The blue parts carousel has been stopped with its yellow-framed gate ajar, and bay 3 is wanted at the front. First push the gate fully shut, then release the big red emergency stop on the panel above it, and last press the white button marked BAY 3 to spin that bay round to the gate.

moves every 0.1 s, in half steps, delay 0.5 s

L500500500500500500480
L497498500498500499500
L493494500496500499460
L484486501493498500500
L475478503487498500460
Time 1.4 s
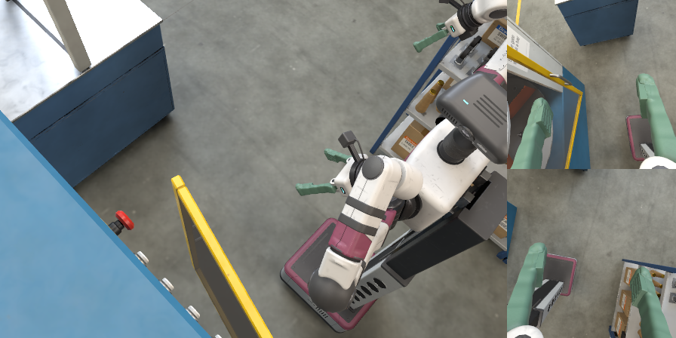C565 R637732462466590527572507569100e706711462 L547720351444573538561505579100e550706285

L456474504480498503460
L436474509476498505460
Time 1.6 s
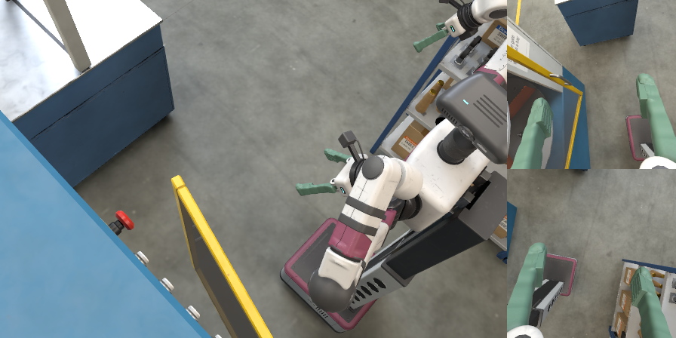C565 R637732462466590527572507569100e706711462 L547720351444574538561505579100e550706284

L416482508474500505460
L401496505471504505460
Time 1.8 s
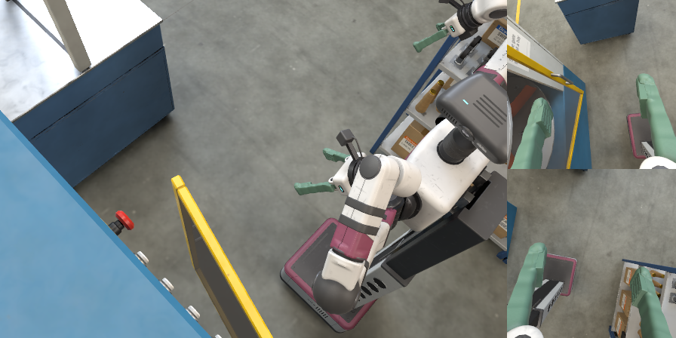C565 R637732462466590527572506569100e706711462 L544718351445576534561508579092e555704282

L393508499472506507460
L393514491474506508460
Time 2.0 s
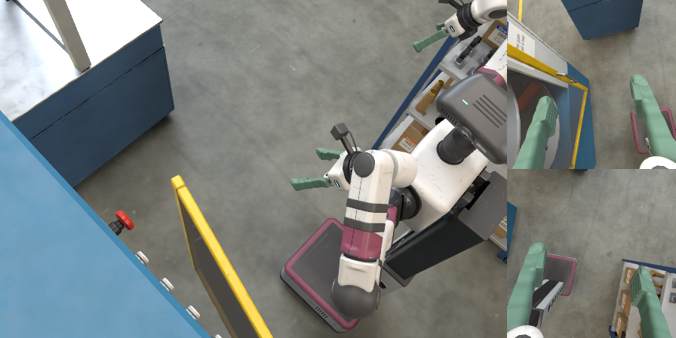C565 R638732462466590527572506569100e706711462 L539716351444578527560516579075e564698282

L397518484476506509460
L400518479476506509465
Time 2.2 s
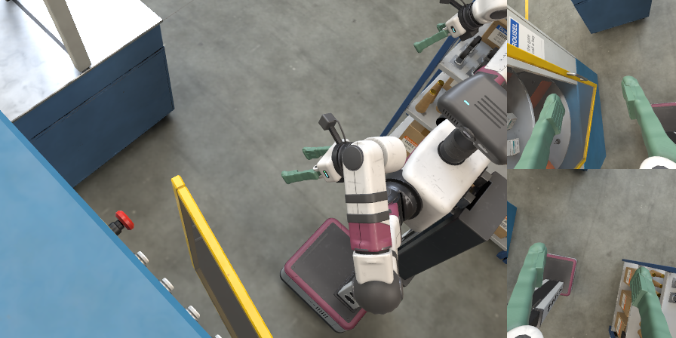C565 R638732462466590527572506569100e706711462 L532714352443579521559523577062e568692285

L404518477476506509500
L404516474476504509500
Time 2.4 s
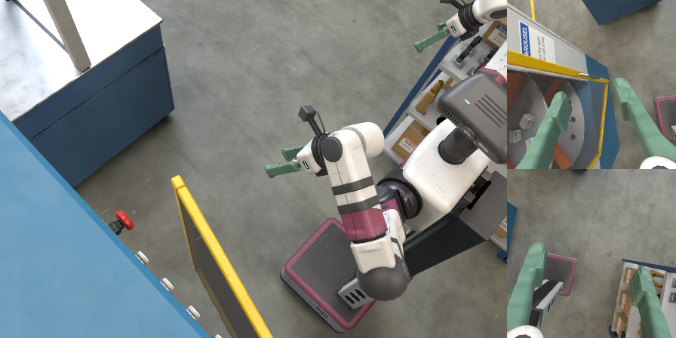C565 R638732462466590527572507569100e706711462 L520715352442580513561532573044e566688289

L413512472478504509500
L426508471481504508500
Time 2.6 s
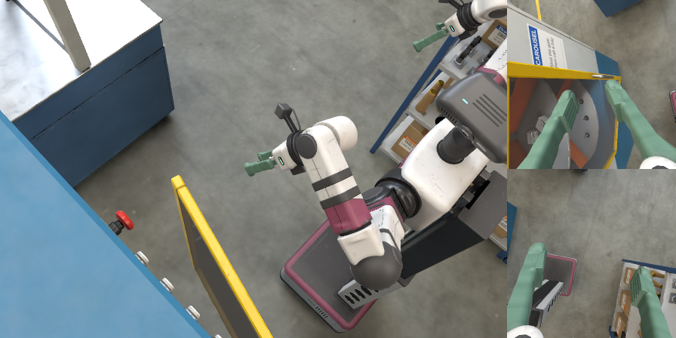C565 R637732462466590527572506569100e706711462 L508717351440580507562540568026e563687293

L442504471487502507500
L455500473491500506500
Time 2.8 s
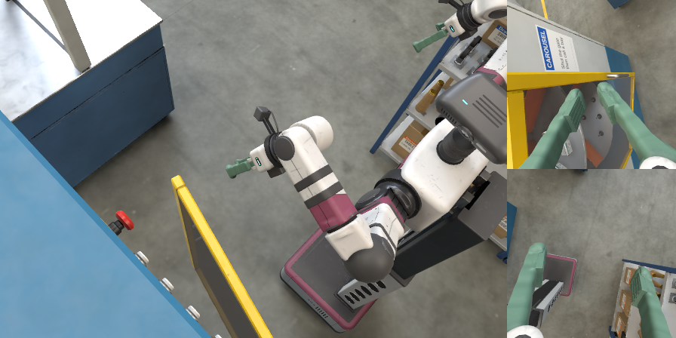C565 R637732462466590527572506569100e706711462 L495720347438578499562550561003e560686297

L462498474492500504500
L463498476495500504500
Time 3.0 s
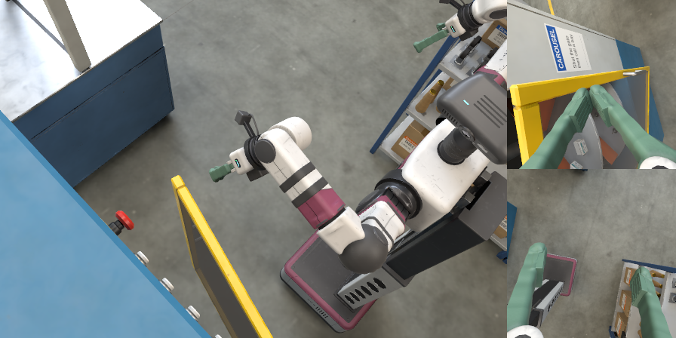C565 R637732462466590527572507569100e706711462 L486721344436576494561556555000e558685300

L458498476496500505500
L453500472495500504500
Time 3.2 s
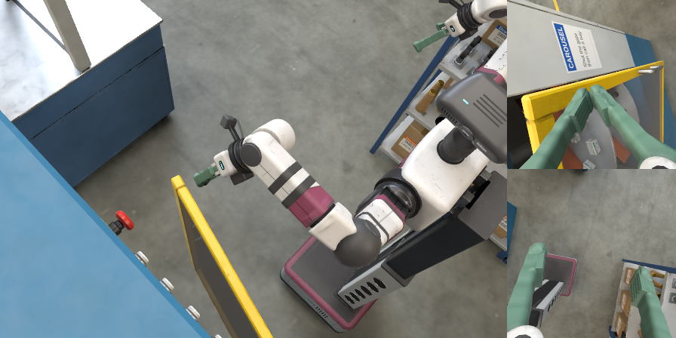C565 R637732462466590527572507569100e706711462 L480721341434575491560560552000e556686301

L450500467495500504500
L450500464495500506500
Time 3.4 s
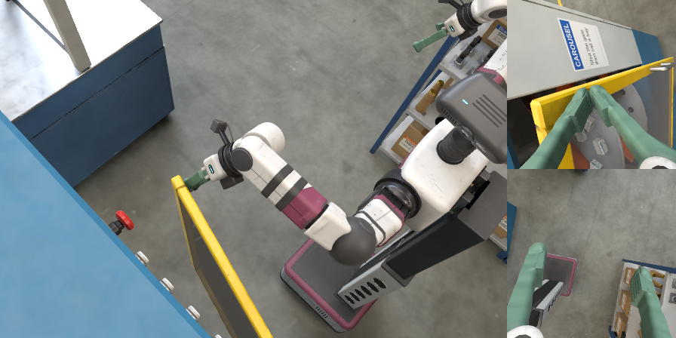C565 R637732462466590527572507569100e706711462 L476721338433574488560562551000e554686302

L451500465495500506500
L452498464495502506500
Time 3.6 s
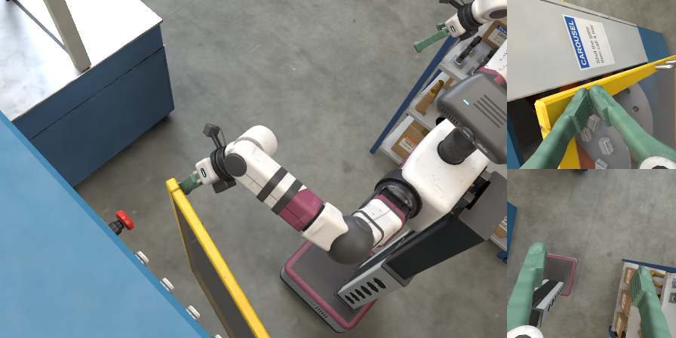C565 R638732462466590527572507569100e706711462 L472721336432573488559563550000e553687303

L457498464495502506500
L458498466494500508500
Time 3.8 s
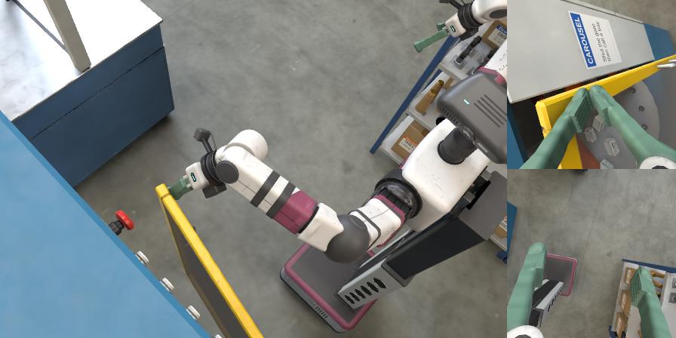C565 R637732462466590527572507569100e706711462 L467721333432572486558565549000e551688303

L465498470495500506500
L473500477496500505500
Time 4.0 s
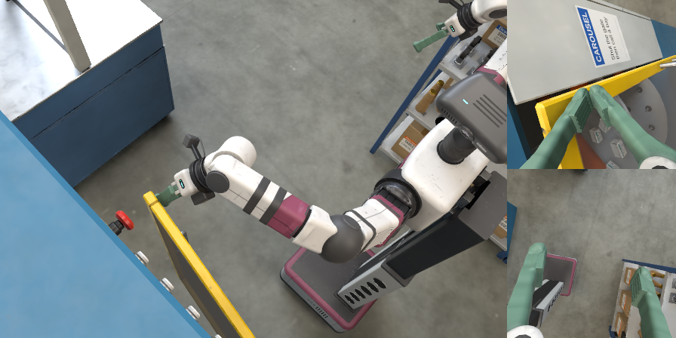C565 R637732462466590527572507569100e706711462 L460721327430570485557567547000e549689304

L477500480498500506500
L483498482498500506500
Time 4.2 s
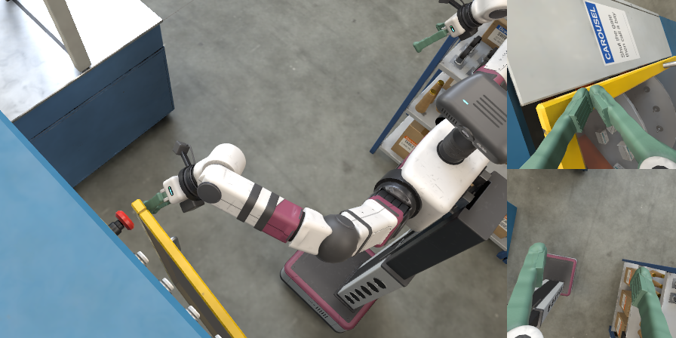C565 R637732462466590527572507569100e706711462 L456721324429568484556569546000e547691304

L490498487
hold
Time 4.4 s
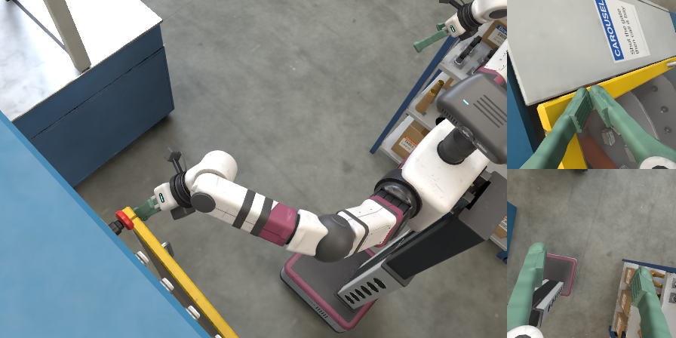C565 R637732462466590527572507569100e706711462 L452721321427566483554571544000e546692305

hold
hold
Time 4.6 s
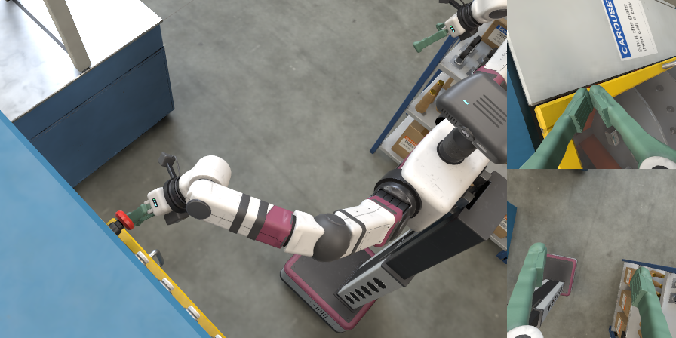C565 R637732462466590527572507569100e706711462 L449721318425564482553573544000e545693305

hold
L506494509496502502500
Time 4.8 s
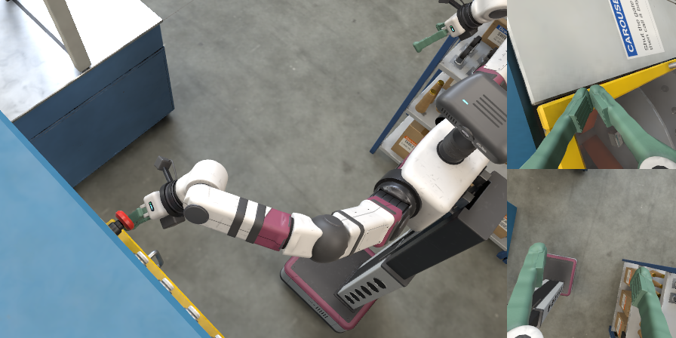C565 R637732462466590527572506569100e706711462 L448721317425564482552574543000e544693305

L515488517490502503518
L527478523486502505500
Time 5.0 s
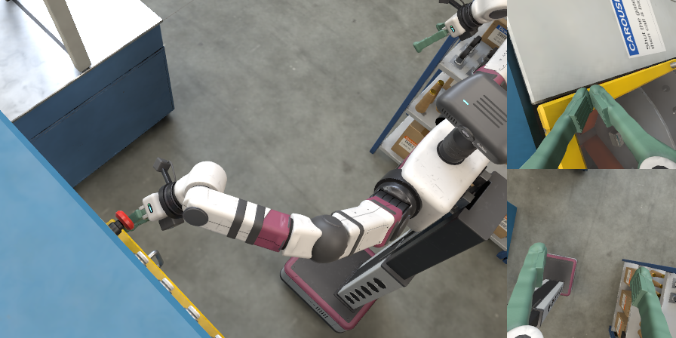C565 R637732462466590527572507569100e706711462 L448721317425564482552574543000e544693305

L537466528481504508536
L541456522474504511500
L541448509472504514540
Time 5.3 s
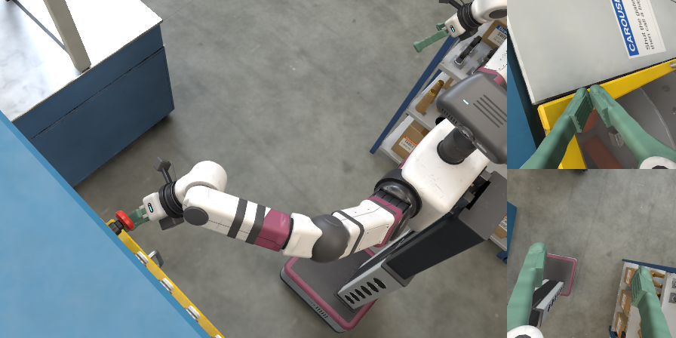C565 R637732462466590527572506569100e706711462 L449720318424563482552575542000e545693305

L537446498471502515540
L533446490469502517540
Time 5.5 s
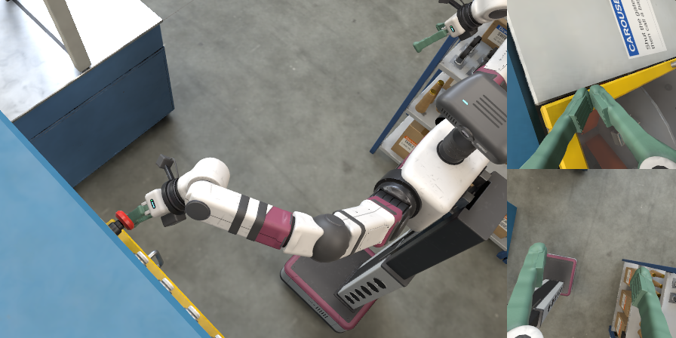C565 R637732462466590527572506569100e706711462 L451718320423561479551577538000e547691305

L527446485471500518540
L523444483474498518533
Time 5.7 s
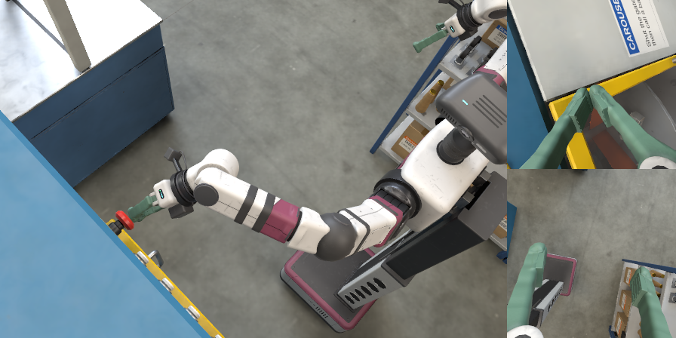C565 R637732462466590527572506569100e706711462 L456714323420555475548583529004e550688305

L520442480471498518500
L515442477471496518500
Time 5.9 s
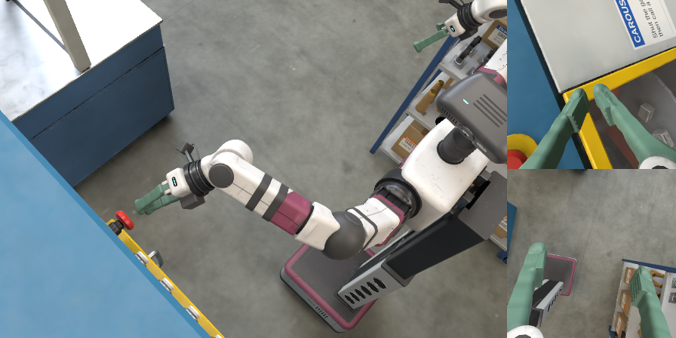C565 R638732462466590527572507569100e706711462 L459709323417549472544587521016e553687303

L510446477475494516500
L507454480479496514500
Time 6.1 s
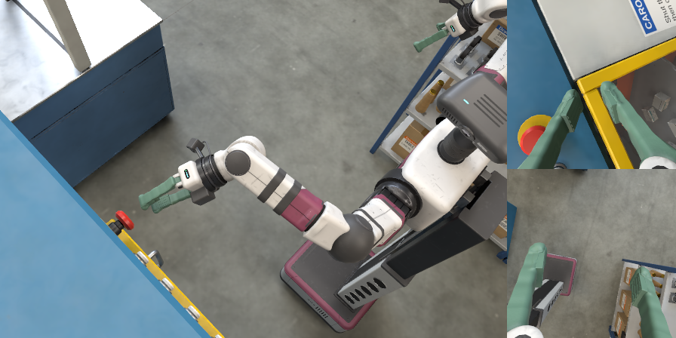C565 R637732462466590527572507569100e706711462 L463701321414537466537593508038e556686301

L505466486487496510500
L502478491492496507500
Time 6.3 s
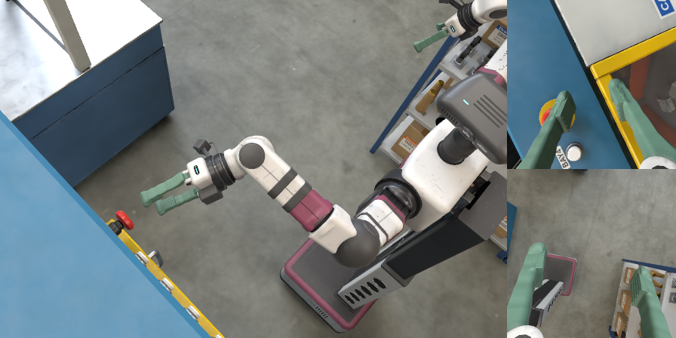C565 R637732462466590527572506569100e706711462 L465695319411527462530595498056e557686299

L501490496495498504500
hold
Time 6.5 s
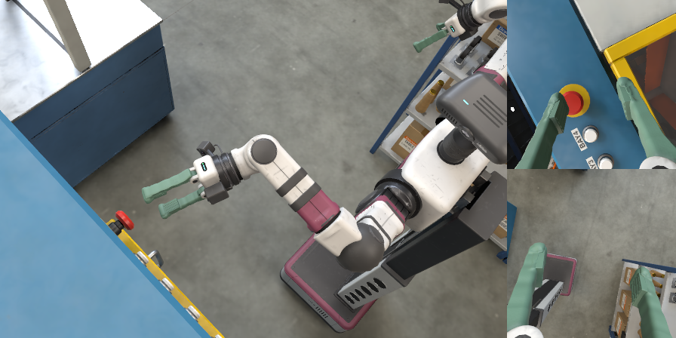C565 R637732462466590527572506569100e706711462 L466690317411520459525596491062e559685299

L500500500
hold
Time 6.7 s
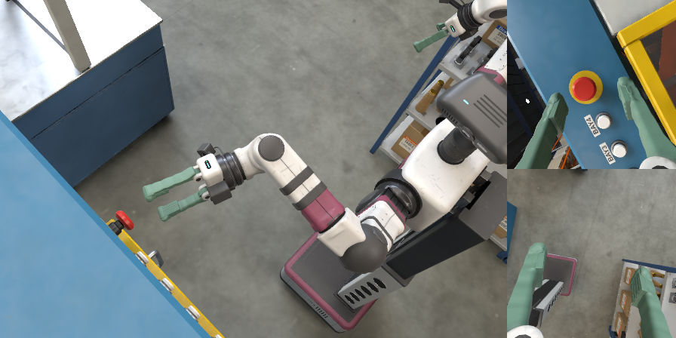C565 R637732462466590527572507569100e706711462 L467685315411512457521597485062e559686298

L498500499
L488502493
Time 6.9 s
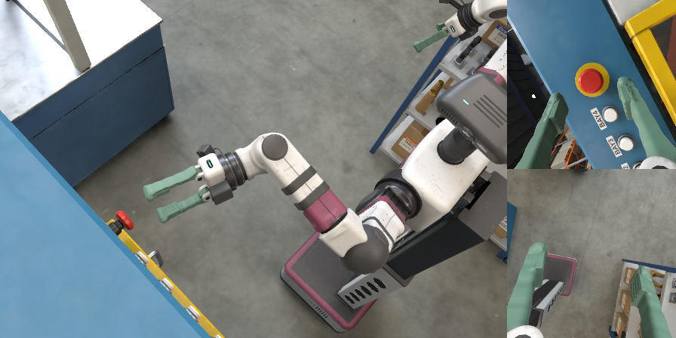C565 R637732462466590527572506569100e706711462 L467683314411509455519597482062e560685298

L477504487
L463506479
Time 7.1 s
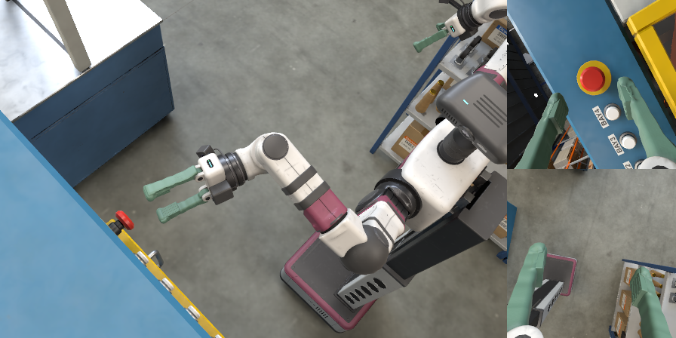C565 R637732462466590527572506569100e706711462 L467683314411509455519597482062e559685298

L454508475500502500488
L454506475
L459504478500500500466
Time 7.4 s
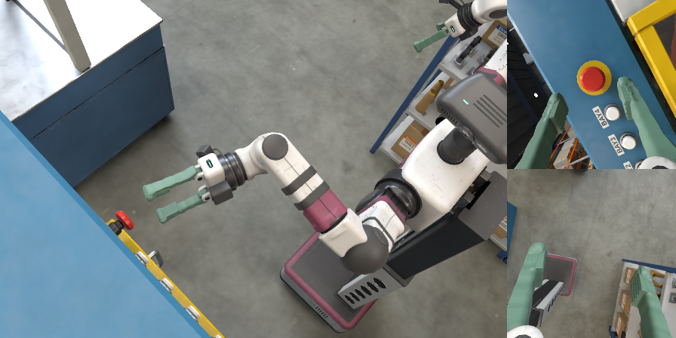C565 R637732462466590527572507569100e706711462 L466683314411509455519597482062e559686298

L473502487
L485500493
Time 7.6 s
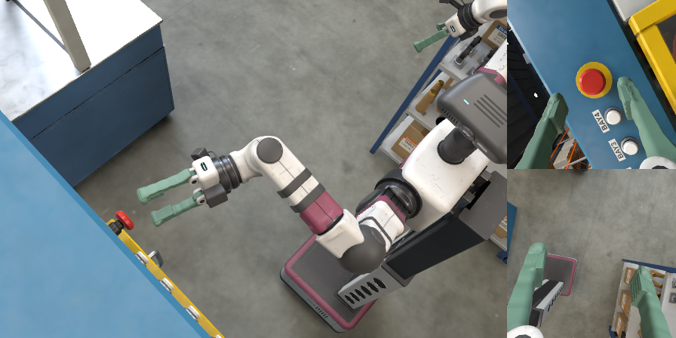C565 R638732462466590527572507569100e706711462 L461684311411509455519597482062e557686299

L494498498
hold
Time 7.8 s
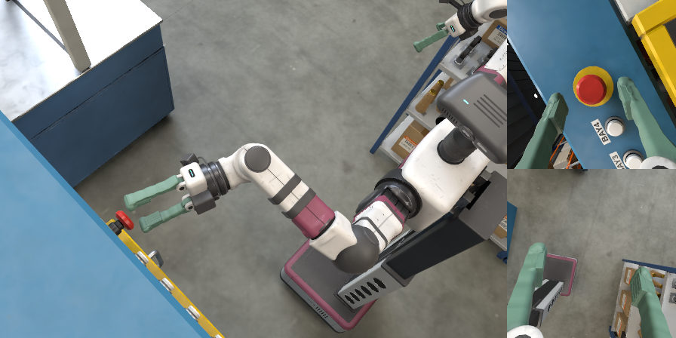C565 R637732462466590527572507569100e706711462 L456685308411509456519597482062e555688299

L500500500
L500500500500500500490
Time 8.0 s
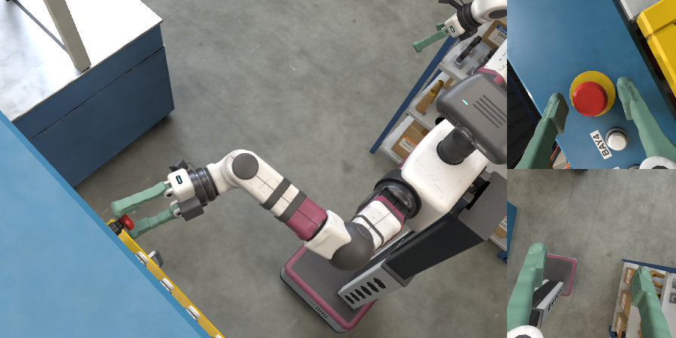C565 R637732462466590527572506569100e706711462 L453685306411509456519597482051e554687301

L500500500500500500490
L500500500500500500490
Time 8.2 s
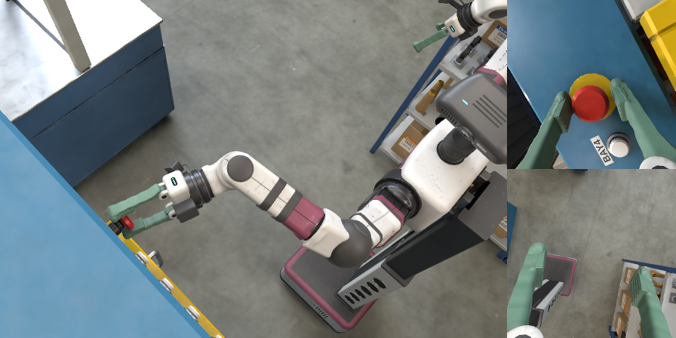C565 R637732462466590527572506569100e706711462 L453685306411509456519597482038e553687301

hold
L502500501
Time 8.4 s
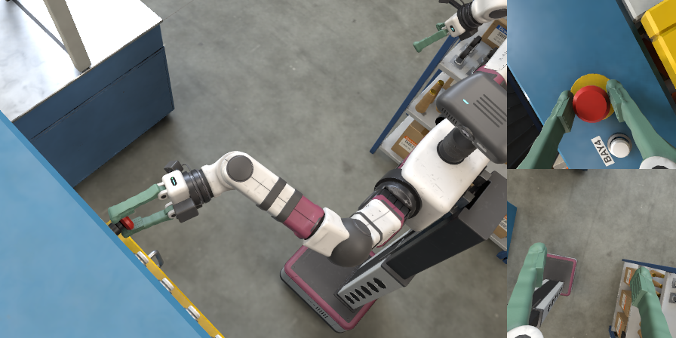C565 R637732462466590527572507569100e706711462 L453685306411509456519597482037e553687301

L505500504
L508502506
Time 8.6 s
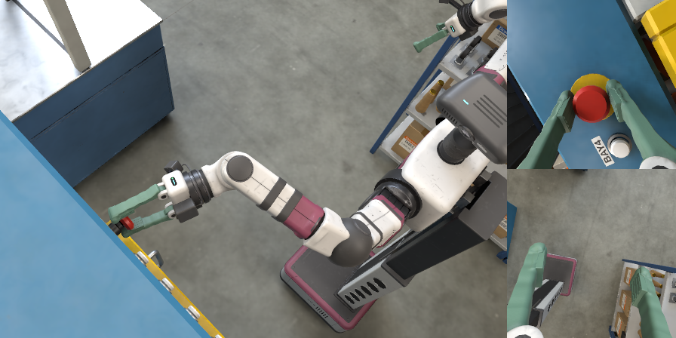C565 R637732462466590527572507569100e706711462 L453685306411509456519597482036e553687302

L511502511
L516502515
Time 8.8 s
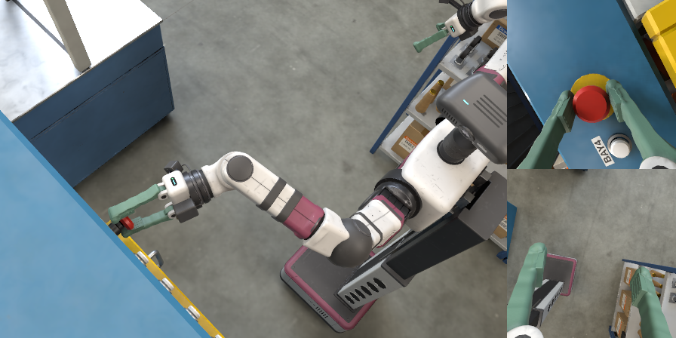C565 R637732462466590527572507569100e706711462 L453685306411509456518597482036e553687301

L518502516
L511502511501500498522
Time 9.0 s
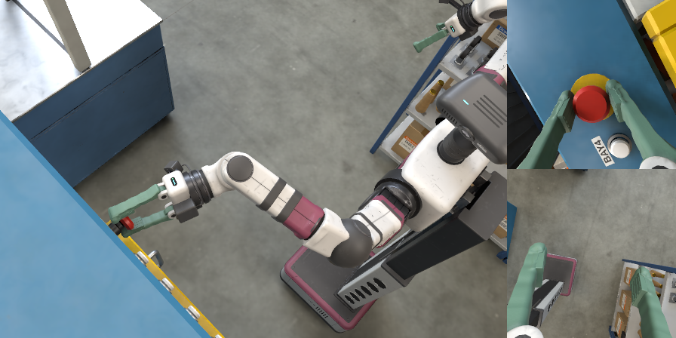C565 R637732462466590527572506569100e706711462 L453685307411508456518597482036e553687301

L506502505
L503502502
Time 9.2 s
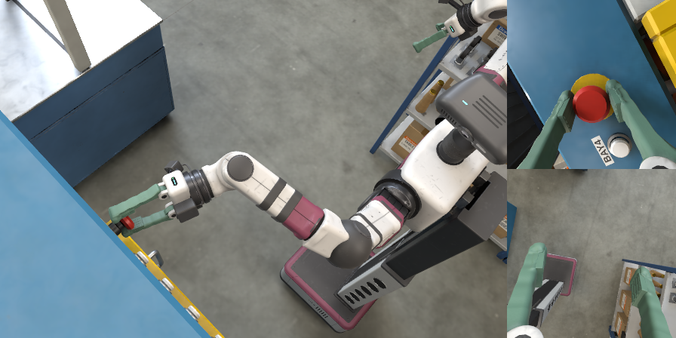C565 R637732462466590527572506569100e706711462 L453685307411508456518597482036e554687301

hold
L502498501
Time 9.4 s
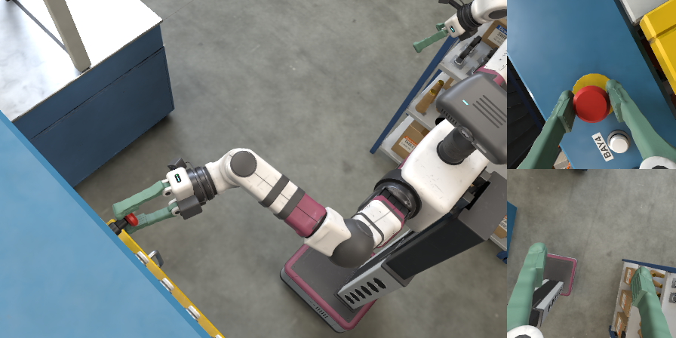C565 R637732462466590527572506569100e706711462 L455685309411508456518597482036e554687301

hold
hold
